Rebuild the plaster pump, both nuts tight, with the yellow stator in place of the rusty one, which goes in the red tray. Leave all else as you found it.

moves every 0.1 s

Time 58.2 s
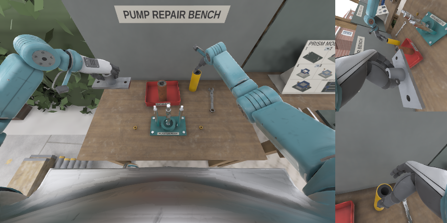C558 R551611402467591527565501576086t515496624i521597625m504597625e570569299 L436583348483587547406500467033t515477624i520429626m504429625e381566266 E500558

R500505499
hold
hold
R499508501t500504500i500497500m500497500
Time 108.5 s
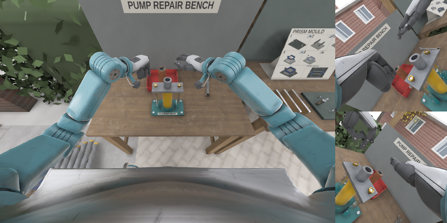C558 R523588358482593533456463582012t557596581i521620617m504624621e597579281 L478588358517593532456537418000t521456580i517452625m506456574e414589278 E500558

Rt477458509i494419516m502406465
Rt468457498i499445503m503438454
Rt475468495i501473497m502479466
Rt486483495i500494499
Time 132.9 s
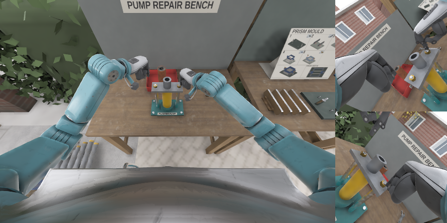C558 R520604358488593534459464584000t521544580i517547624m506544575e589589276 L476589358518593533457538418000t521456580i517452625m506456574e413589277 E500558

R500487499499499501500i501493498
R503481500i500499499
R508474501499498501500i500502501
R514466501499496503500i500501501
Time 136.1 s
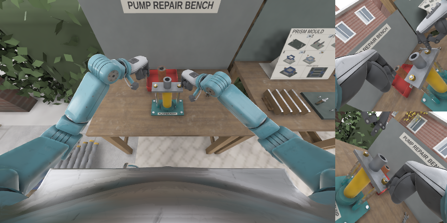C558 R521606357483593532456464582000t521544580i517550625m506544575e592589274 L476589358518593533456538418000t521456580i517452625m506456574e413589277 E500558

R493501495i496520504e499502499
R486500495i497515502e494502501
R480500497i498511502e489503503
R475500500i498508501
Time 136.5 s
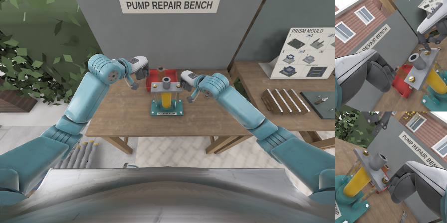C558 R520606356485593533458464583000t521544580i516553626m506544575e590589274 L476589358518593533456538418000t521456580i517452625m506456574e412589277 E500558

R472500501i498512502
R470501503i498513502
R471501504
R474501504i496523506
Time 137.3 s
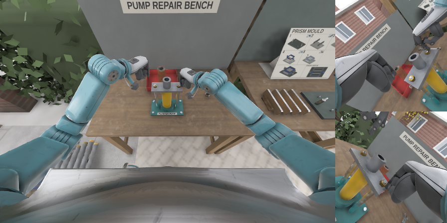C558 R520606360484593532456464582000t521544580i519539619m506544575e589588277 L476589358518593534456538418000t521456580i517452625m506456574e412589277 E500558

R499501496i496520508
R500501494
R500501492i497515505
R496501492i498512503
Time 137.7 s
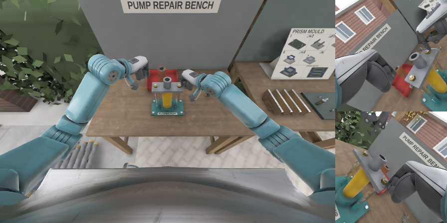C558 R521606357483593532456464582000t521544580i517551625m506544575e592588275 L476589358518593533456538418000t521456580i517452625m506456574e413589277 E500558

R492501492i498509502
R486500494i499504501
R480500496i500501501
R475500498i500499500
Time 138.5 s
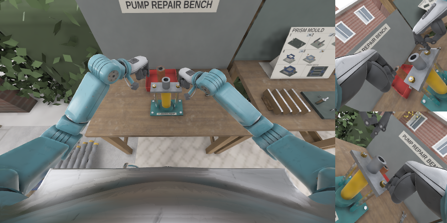C558 R514601356483593532457464582000t521544580i518544623m506544575e587589276 L476589358518593533456538418000t521456580i517452625m506456574e412589276 E500558

R493463494i499504501
R524471505i500500501
R533476507
R521485504
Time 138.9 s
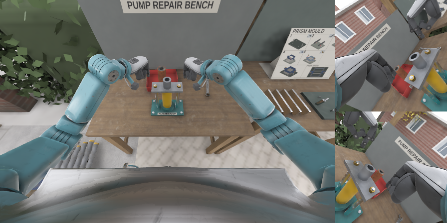C558 R523590358483593532456463582000t521544580i518546624m506544575e592584279 L476589358518593533456538418000t521456580i517452625m506456574e412589276 E500558

Ri500501501
Ri499502501
hold
Ri500501500
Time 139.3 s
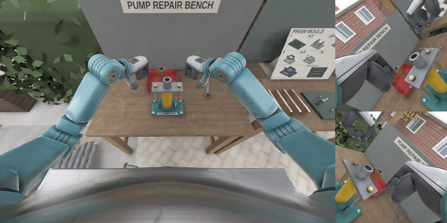C558 R524589358483593532456464582000t521544580i517547624m506544575e594583280 L476589358518593533457538418000t521456580i517452625m506456574e413589277 E500558

R500500500
R500509499
R500525498i500499500
R499534497i500500501
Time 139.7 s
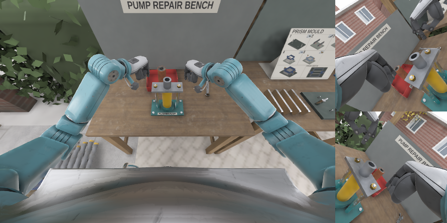C558 R524596357483593532456464582000t521544580i517548624m506544575e594585278 L476589358518593533457538418000t521456580i517452625m506456574e413589277 E500558

R498533496
R497526497e500508491
R497518499
R495510499
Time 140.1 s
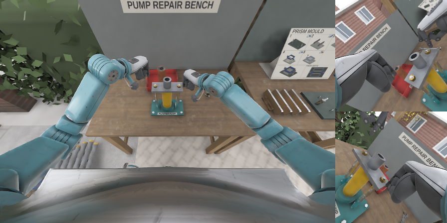C558 R523605356483593532456464582000t521544580i518547624m506544575e594588274 L476589358518593533457538418000t521456580i517452625m506456574e413589277 E500558

R490504496
R486501495
R484500497
R483500499
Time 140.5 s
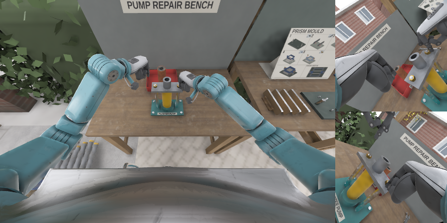C558 R517606355483593532456464582000t521544580i518544623m506544575e590590274 L476589358518593533457538418000t521456580i517452625m506456574e413589277 E500558

R485500504
R488500507i499503501
R491500511i499504502
R498500511i499504501
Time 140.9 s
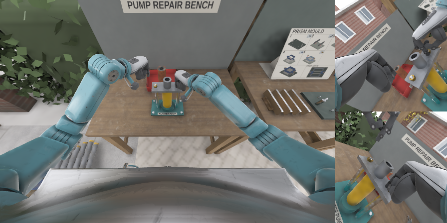C558 R513606358483593532456464582000t521544580i518544623m506544575e586590276 L476589358518593533457538418000t521456580i517452625m506456574e413589277 E500558

R505499510
R510500508i499505502
R513500505i499505502
R516500501i499504501
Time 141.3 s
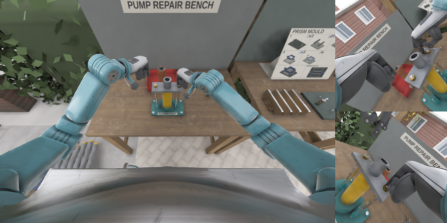C558 R517606360483593532456464582000t521544580i516553626m506544575e587589277 L476589358518593533457538418000t521456580i517452625m506456574e413589277 E500558

R515500496i499500500
R511500493i500497499
R507500490
R502500490i500497499
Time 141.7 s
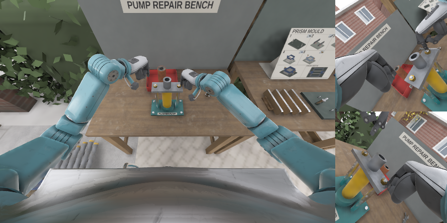C558 R521606358483593532456463582000t521544580i516554626m506544575e591589275 L476589358518593533457538418000t521456580i517452625m506456574e413589277 E500558

R497500490i501495499
R490500491
R484500494i501496499
R479499496i501493498
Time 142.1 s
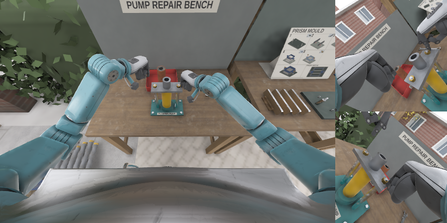C558 R520606356485593533458464583000t521544580i517551625m506544575e590590273 L476589358518593533456538418000t521456580i517452625m506456574e412589276 E500558

R474500497i501492497
R472495496
R470486493
R475475491
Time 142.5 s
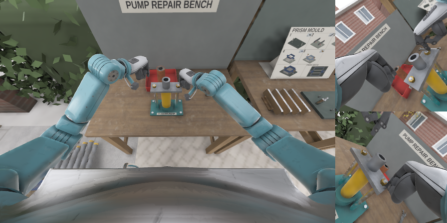C558 R517603357485593532458464583000t521544580i519540621m506544575e586590275 L476589358518593533456538418000t521456580i517452625m506456574e411589276 E500558

R485463492
R515470502i499504502
R531473507i499504502
R527480506
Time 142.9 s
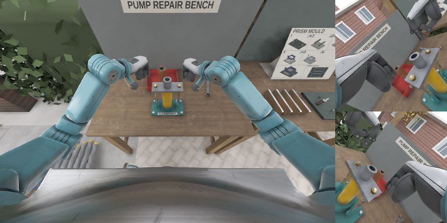C558 R522591357483593532456463582000t521544580i517547624m506544575e591585279 L476589358518593533456538418000t521456580i517452625m506456574e412589276 E500558

R512489502i500502501
hold
hold
hold
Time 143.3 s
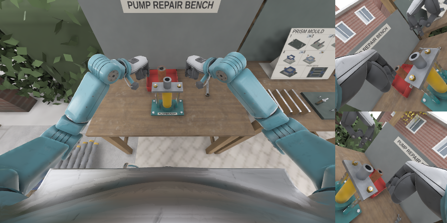C558 R524589358483593532456464582000t521544580i518547624m506544575e594583279 L476589358518593533457538418000t521456580i517452625m506456574e413589277 E500558

hold
hold
Rt499500508i498509503
Rt498492529i497528505
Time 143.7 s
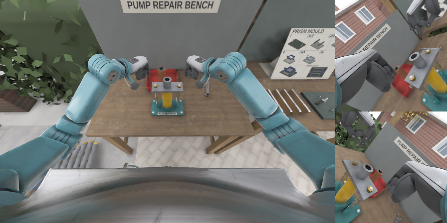C558 R524589358483593532456464582000t521544584i517551626m506544575e594583279 L476589358518593533457538418000t521456580i517452625m506456574e413589277 E500558

Rt495468543i497543503
Rt495450535i499549497
Rt496451516i500536495
Rt499471501
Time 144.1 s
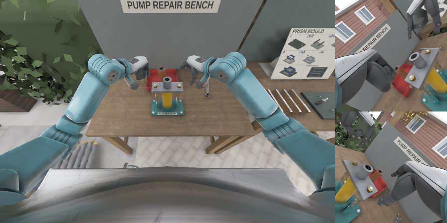C558 R524589358483593532456464582060t515496625i515600626m506544575e594583279 L476589358518593533457538418000t521456580i517452625m506456574e413589277 E500558

Rt500486497
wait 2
Rt500499500
hold
Li500499500
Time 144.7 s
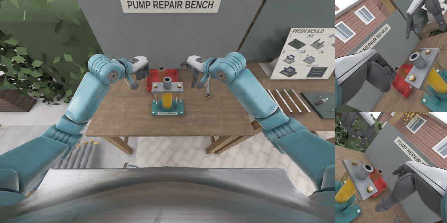C558 R524589358483593532456464582072t515488623i515606624m506544575e594583279 L476589358518593533457538418000t521456580i517452625m506456574e413589277 E500558

Lt500499510i499488503m500500507
Lt498512533i500468504m499494525
Lt495538543i502452501m498469545
Lt495551533i503456498m498445543
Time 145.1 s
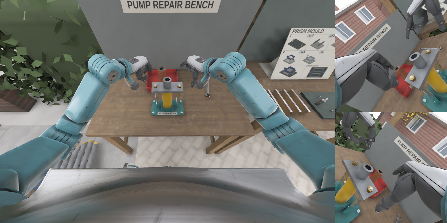C558 R524589358483593532456464582072t515488623i515606624m506544575e594583279 L476589358518593533457538418031t518475619i517415628m505443610e413589277 E500558

Lt497544514i503470496m499449526
Lt499526499i503486496m499469507
Lt499511498m500483500
hold
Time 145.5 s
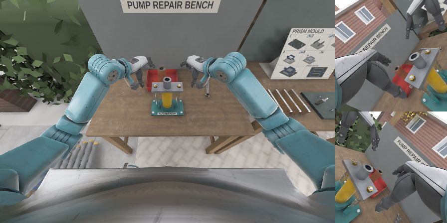C558 R524589358483593532456464582072t515488623i515606624m506544575e594583279 L476589358518593533457538418096t515511623i521397625m504398626e413589277 E500558

hold
hold
R512500497500499499500t499509501i500496501 L496500495500502500500t500493501i500502500m500504500
R526500493498498499500t500515502i500491502e525491490 L492499490500504500500t500487501i500507500m500510500
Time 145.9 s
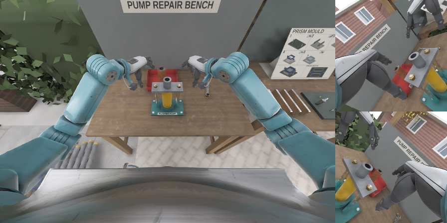C558 R528589357483593532455464582066t515492624i515603624m506544575e595583279 L475589357519593533455538419095t515508624i521401626m504396625e412589276 E500558

R539499490497497498500t500515499i500489501e534485485 L489498487500505500500t500485501i500509500m500512500
R546499488496497498500t500513493i500487497e538483481 L489498486500506500500t500487500m500511500
R549499488496497498500t500512486i500489493 L486498484500507500500t500488500i500507499m500512500
R549500488496496497500t500511484i500488486 L484498482500508500500t500487500i500509500m500512500
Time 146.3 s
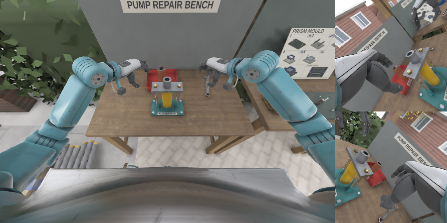C558 R547589352485595526451470581039t515511615i515586621m506544575e610576271 L470588350522592531448538424066t515492624i521410626m504411625e404588272 E500558

R549498488496496497500t501510488i501488485 L483497481500509500500t500486500i500510500m500512500
R550499487496497497500t501509494i501489489 L483498480499509500500t500488500i500511500m500512500
R550499487496497497500t500503498i501491495 L483498480499508500500t500491500i500510500m500512500
R549500488496496497500t501505500i501498499 L483498480500508500500t500491500i500512500m500512500
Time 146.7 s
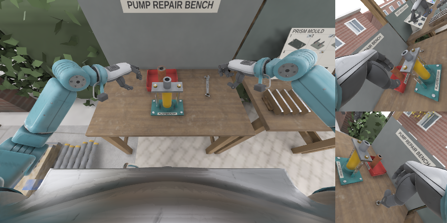C558 R568588346488597520445476580024t516519607i516573608m506544575e623566260 L463587342525593528439538431039t515478624i521423626m504426626e394584265 E500558

R549500488496496497500t500503500i500496500 L483498480500509500500t500491500i500513500m500513500
R549499488496497498500i500498500 L483498481499509500500t500490500i500514500m500512500
R549499488496497498500t500502500 L483498481499508500500t500497499i500504499m500503499
R550499487496496497500t500501499i501496499m500500499 L484498481500508500500t501484495i500511496m500506497
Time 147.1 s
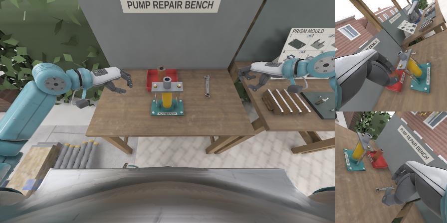C558 R589588341490598514440482578019t516523607i517571608m506544575e631555250 L456586333529593525431538439018t515469624i521436625m504437625e384579257 E500558

R549499487495496497500i500499500 L486498483500507500500t500498500i500503500m500502500
R548499488495497497500t500502499i500496499 L488498486500507500500t501492498i500508499m500504500
R541500490496497498500t501500500i499502500 L489499488500506500500t502485494i500512496m500506498
R532500492498498498500i500502500m500500501 L490499489499505501500t500501500i500501500m500501500
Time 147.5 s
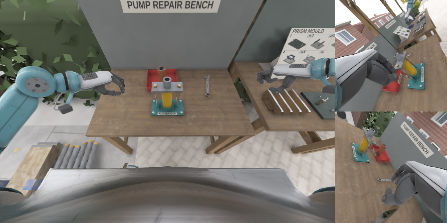C558 R607588336492599508436489576017t517524606i517569607m506544574e634548245 L451585327531592522425538446000t516457621i521447623m504443623e378574250 E500558

R518500495499499498500t500499501 L494500493t499508503i500494502m500498501
L498500497500501500500
hold
hold
B500499501
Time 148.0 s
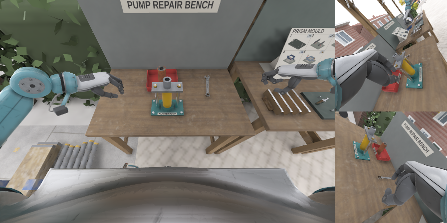C558 R611588335494600508436490576019t517523607i517571607m506544575e634546244 L450585326531593522424538447013t515467624i521439625m504439625e377572249 E500558

B500495507
R500500500 B502487517
B503477530
B505467542
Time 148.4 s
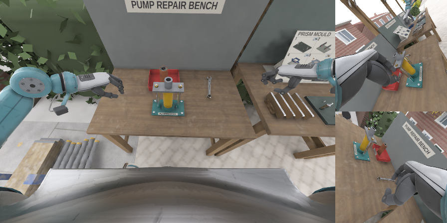C558 R611587335494600508436490576019t517523607i517571607m506544575e635546244 L450585326531593522424538447013t515468625i521439625m504439625e378572249 E500558

B506459552
B507453560
B508448567
B510444573
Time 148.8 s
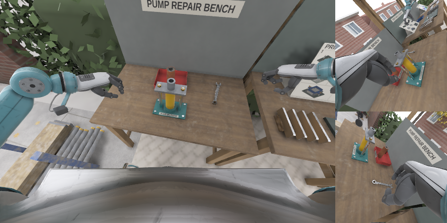C558 R611587335494600508436490576019t517523607i517571607m506544575e635546244 L450585326531593522424538447013t515468625i521439625m504439625e377572249 E500558

L501500501 B511442576
B510442576
B510443574
B509445570
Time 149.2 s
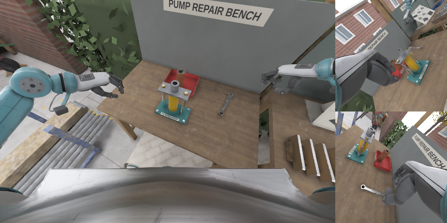C558 R610588335494600508436490576019t517523607i517571607m506544575e634546244 L450585326531593522424538447013t515468625i521439625m504439625e377572249 E500558

B508450565
B507456558
B506463549
B505471538
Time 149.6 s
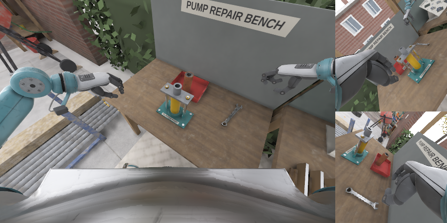C558 R610588335494600508436490576019t517523607i517571607m506544575e634546244 L450585326531593522424538447013t515468625i521439625m504439625e377572249 E500558

B503480526
B501490513
hold
hold
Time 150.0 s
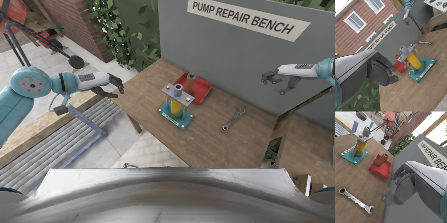C558 R610588335494600508436490576019t517523607i517571607m506544575e634546244 L450585326531593522424538447013t515468625i521439625m504439625e377572249 E500558

hold
hold
hold
hold
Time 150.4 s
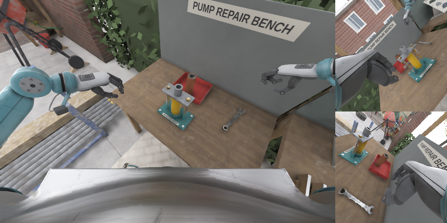C558 R610588335494600508436490576019t517523607i517571607m506544575e634546244 L450585326531593522424538447013t515468625i521439625m504439625e377572249 E500558

hold
R500513500
R500528501
R500543501
